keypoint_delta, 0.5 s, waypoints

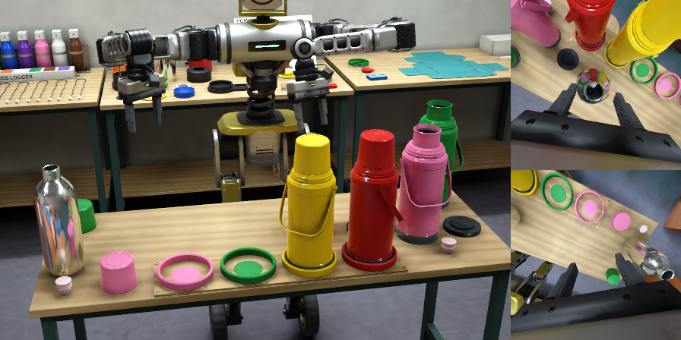R -288 564 1544, 0 100 0, -71 0 -70, 68. L 153 630 1715, 13 96 -26, -89 0 -46, 67. Base. Camera 973, -1 41 91, 100 1 0

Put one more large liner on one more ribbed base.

R501501501500499499500499499 L500542500 B500500500
